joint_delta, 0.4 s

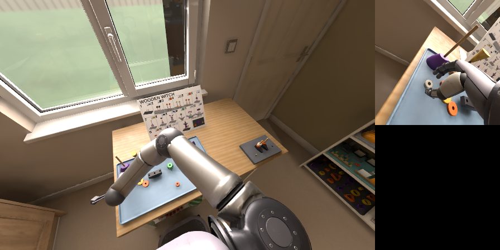R joints 89 -14 51 86 49 66 -38, 431 183 49, 6 20 -98, 97 -26 0, 36, tips 12 15 104, 20 64 106, 5 64 105, -9 34 55. Torso joints 831. Base. Head -23 49. Camera 123 -31 722, 61 -26 -75, -40 -92 0

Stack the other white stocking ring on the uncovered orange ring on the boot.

R495502494497493494502501t500500500i500500500m500500500r500500500 B500500500 E500500
